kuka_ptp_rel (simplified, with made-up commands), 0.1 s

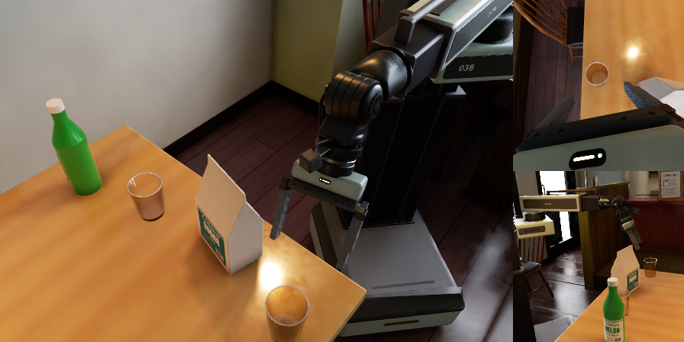R joints 48 88 5 -66 -14, 545 -511 189, 33 -24 -91, -57 -82 1, 110. Torso joints 821. Camera 943 -648 770, -71 8 -70, 11 99 0

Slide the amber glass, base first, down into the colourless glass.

PTP_REL {A1 -0.10, A2 4.6, A3 -0.32, A4 -1.00, A5 0.21}
SET_torso({t1 -10.0})
